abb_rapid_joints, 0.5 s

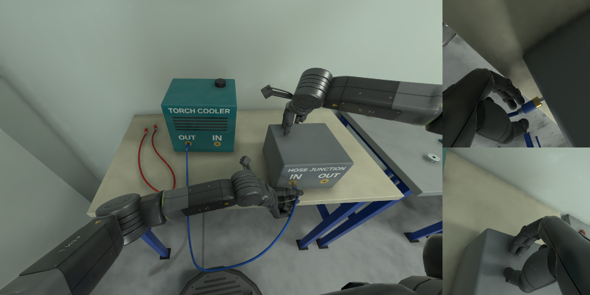R joints 108 58 -109 108 -117 77 -101, 502 -313 164, -6 -2 -100, 90 -43 -4, 22, tips 15 27 124, 23 63 124, 6 66 125, -10 40 66, -21 40 59. L joints 52 -2 -83 94 -129 52 -1, 300 -292 55, -1 -99 -10, -2 -10 99, 21, tips 15 -29 125, 24 -65 125, 6 -65 125, -10 -40 66, -21 -39 59. Torso joints 329. Base. Head -9 46. Camera 76 -14 561, 68 -10 -73, -15 -99 0
T_ROB_R: MoveAbsJ [107.6,57.5,-108.7,107.8,-117.4,76.9,-100.9], vmax, fine, tool0;
T_ROB_R: g_MoveTo 22.2;
T_ROB_R: Set_thumb [14.8,27.0,124.4];
T_ROB_R: Set_index [22.8,62.8,123.8];
T_ROB_R: Set_middle [6.2,65.7,124.7];
T_ROB_R: Set_ring [-9.5,40.4,66.1];
T_ROB_R: Set_little [-21.4,39.5,59.1];
T_ROB_L: MoveAbsJ [51.9,-1.7,-83.0,93.5,-128.8,51.5,-1.4], vmax, fine, tool0;
T_ROB_L: g_MoveTo 21.0;
T_ROB_L: Set_thumb [15.2,-28.7,124.5];
T_ROB_L: Set_index [23.5,-64.5,125.4];
T_ROB_L: Set_middle [6.3,-64.9,124.9];
T_ROB_L: Set_ring [-9.8,-40.1,65.8];
T_ROB_L: Set_little [-21.2,-38.8,59.2];
Set_torso [328.9];
Set_base [0.0,0.0,0.0];
Set_head [-8.7,45.7];

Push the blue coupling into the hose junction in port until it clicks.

T_ROB_R: MoveAbsJ [106.2,56.8,-109.6,107.2,-116.8,76.4,-101.2], vmax, fine, tool0;
T_ROB_R: g_MoveTo 30.8;
T_ROB_R: Set_thumb [14.5,26.9,124.4];
T_ROB_R: Set_index [26.2,77.1,127.9];
T_ROB_R: Set_middle [6.2,68.2,126.5];
T_ROB_R: Set_ring [-9.5,40.4,66.2];
T_ROB_R: Set_little [-21.1,39.6,59.2];
T_ROB_L: MoveAbsJ [52.1,-1.7,-82.8,93.0,-128.0,51.4,-2.0], vmax, fine, tool0;
T_ROB_L: g_MoveTo 21.3;
T_ROB_L: Set_thumb [15.1,-29.1,124.5];
T_ROB_L: Set_index [23.6,-64.5,125.5];
T_ROB_L: Set_middle [6.3,-64.8,124.9];
T_ROB_L: Set_ring [-9.9,-40.1,65.5];
T_ROB_L: Set_little [-21.4,-38.7,60.2];
